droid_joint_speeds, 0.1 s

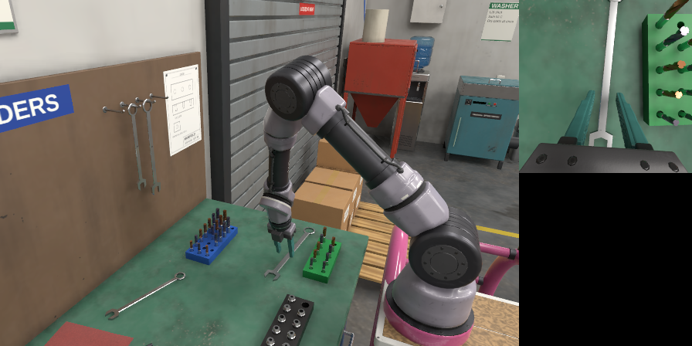R joints 91 45 -24 124 -16 11 -91, -23 -508 39, -33 4 -94, 11 99 0, 36. Camera 938 -203 766, -84 -35 -41, -40 92 2

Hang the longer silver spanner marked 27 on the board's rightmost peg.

[0.09, 0.04, 0.02, -0.03, -0.02, -0.03, -0.03, 0.55]
